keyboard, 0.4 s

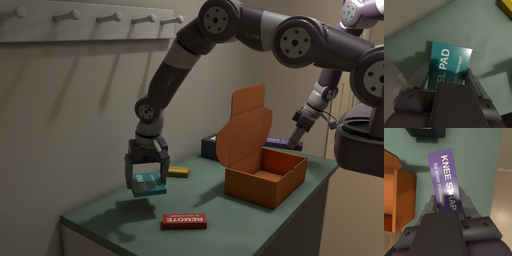R 377 403 1251, -39 91 15, 36 0 93, 56. L -118 407 896, -9 98 20, 95 2 32, 84. Base. Camera 487, 0 27 96, 100 -2 0

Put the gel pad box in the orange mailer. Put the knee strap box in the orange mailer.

R> d40 r31 s30 q25 x10 L> d85 r18 s39 e26 x10
